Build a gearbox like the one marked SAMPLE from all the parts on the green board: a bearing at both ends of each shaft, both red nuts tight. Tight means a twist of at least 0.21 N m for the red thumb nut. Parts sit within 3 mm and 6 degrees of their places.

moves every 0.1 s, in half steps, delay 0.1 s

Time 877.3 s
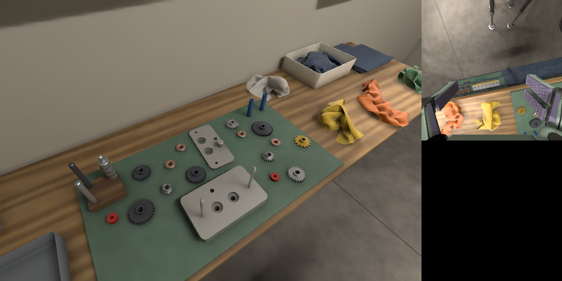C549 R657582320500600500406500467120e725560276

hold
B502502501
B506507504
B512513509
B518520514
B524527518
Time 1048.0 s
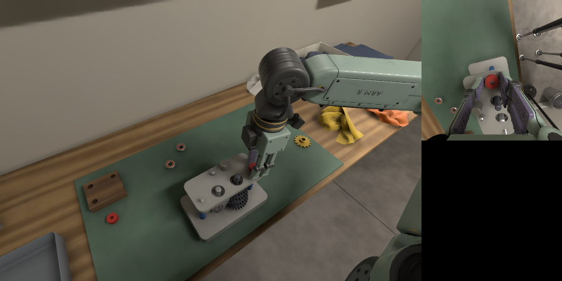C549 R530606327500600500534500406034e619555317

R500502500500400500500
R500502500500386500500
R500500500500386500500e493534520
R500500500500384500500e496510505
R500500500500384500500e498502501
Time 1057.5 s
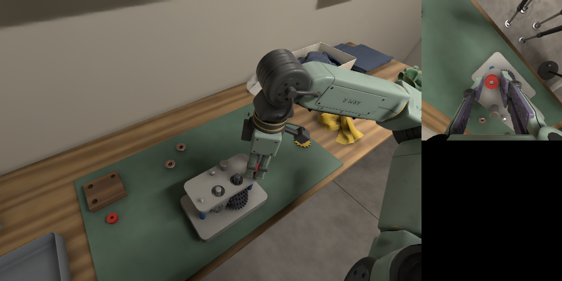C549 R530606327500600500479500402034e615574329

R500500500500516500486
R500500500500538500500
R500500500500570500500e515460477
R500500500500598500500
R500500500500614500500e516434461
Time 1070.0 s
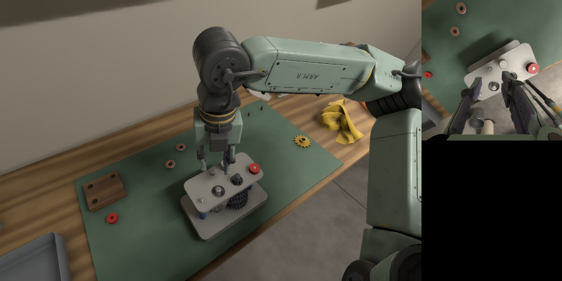C549 R502596321501600500599499512040e589556334

R452506488501460502500
R453506490501462502500
R453506490500462500500
R451508491498460501500
R454510492498460501500
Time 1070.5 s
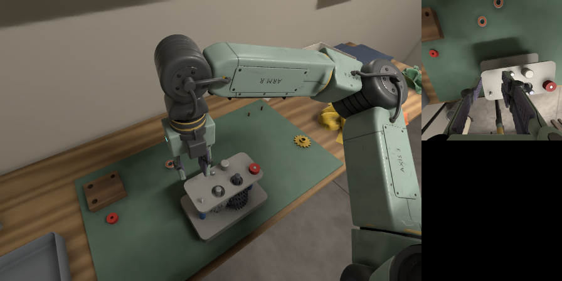C549 R489598318501600500589500546040e574559337

R454510492501460502500
R454508489501462502500
R454508489501462502500
R456510490500460500500
R454512492500460500500
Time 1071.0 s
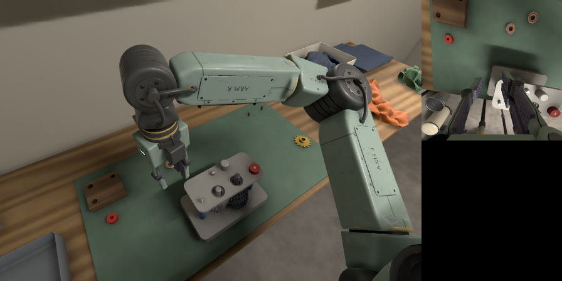C549 R478601315500600500567500574040e561563339

R454512492500460500500e451524504
R454514492501460502500
R454514492501460502500
R456514490500462500500
R453514490500460500500
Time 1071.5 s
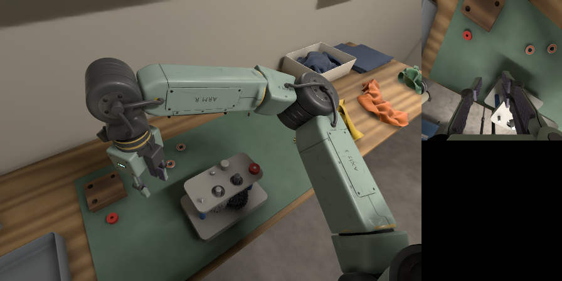C549 R466604313501600500536500593040e548568339

R454516489498462501500e460500490
R454516489500462503500e468488487
R453516490501460502500e463496487
R451518491501460502500e456506488
R451522491500460500500
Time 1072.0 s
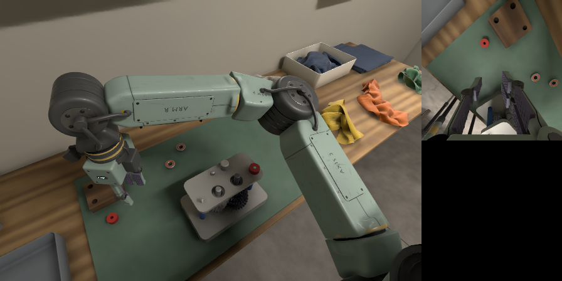C549 R453609310500600500501500600040e537568335

R453524490500462500500
R450526490501460502500
R450530490500460503500
R450534490500462503500
R453544490500462500500
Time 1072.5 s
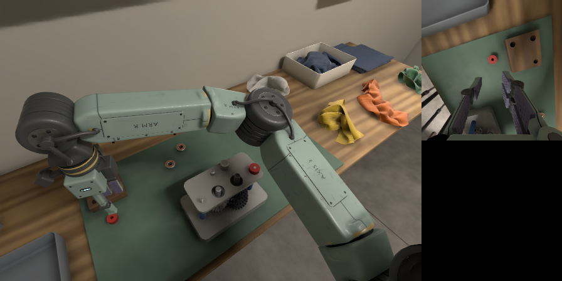C549 R440616307500600499466501594040e526573332

R457550492500462500500
R474548495501472502500
R489546498501482502500
R500528500
R500514500
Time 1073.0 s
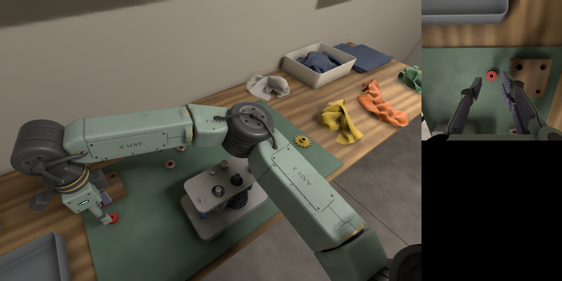C549 R435627306501600500447500585040e520579330

R500502500
hold
hold
R503508500
R504516499
R504530499
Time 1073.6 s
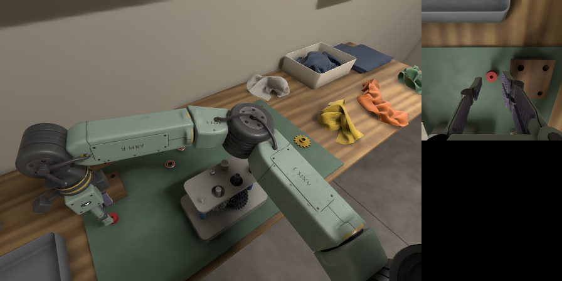C549 R435629306500600500447500585040e521580331

R502538499
R500536500
R498524501500500500492
R500512500
R500506500
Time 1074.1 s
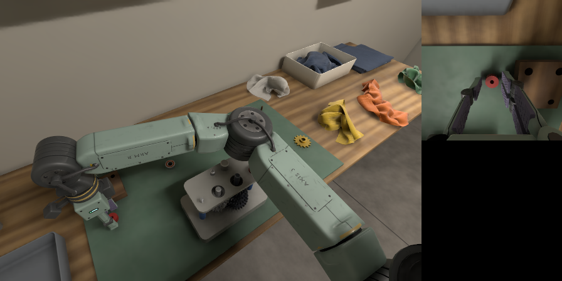C549 R435636306500600500447500585037e521584331

R500504500
hold
R500500500500500500484
hold
hold
